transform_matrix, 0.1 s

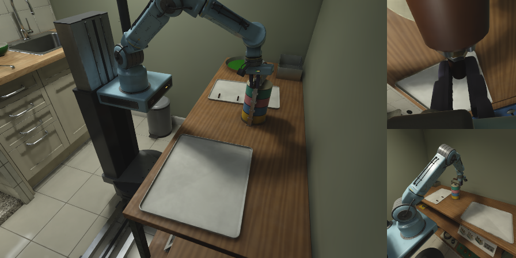R 667 -24 230, 13 -3 -99, 98 -15 14, 14. Camera 725 -915 659, -27 74 -61, 94 34 0
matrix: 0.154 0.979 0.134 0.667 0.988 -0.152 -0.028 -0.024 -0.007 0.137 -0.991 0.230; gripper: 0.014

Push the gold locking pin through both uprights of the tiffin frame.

matrix: 0.153 0.988 -0.032 0.668 0.988 -0.153 -0.004 -0.021 -0.009 -0.030 -0.999 0.230; gripper: 0.000
